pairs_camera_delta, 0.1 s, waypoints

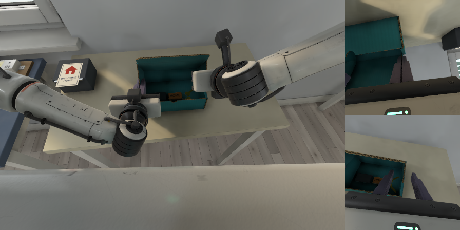R 105 -128 513, -7 -29 95, 99 -10 4, 56. L -106 -109 534, -6 -61 79, -100 5 -4, 2. Base. Head -1 60. Camera 507, 0 -50 -87

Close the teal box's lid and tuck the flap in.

R: position x=+0 y=+0 z=+0 rotation rx=-0.5 ry=+0.1 rz=+0.4 grip=+1 | L: position x=+0 y=+1 z=+3 rotation rx=-0.8 ry=+0.0 rz=-0.3 grip=-2 | base forward=+0 left=+0 turn_left=+0.0 | head pan=+0.0 tilt=-0.1
